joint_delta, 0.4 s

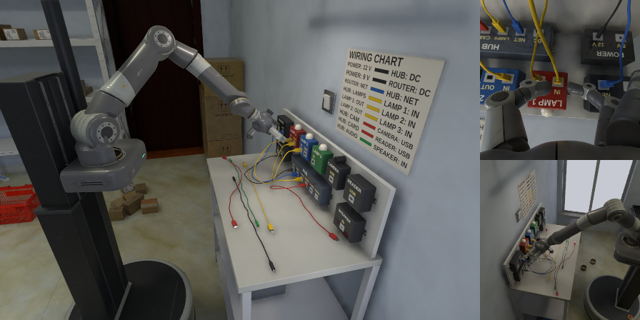R joints -54 45 -31 97 -125 5 62, 763 322 189, 76 9 -64, -14 99 -3, 26, tips 0 -27 157, 30 125 157, 0 22 160, -30 125 157. Torso joints 780. Camera 507 -860 671, 4 89 -45, 100 -4 -1

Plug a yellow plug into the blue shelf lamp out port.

R462491386461551234592496t500502501i500500500m500499500r500500500
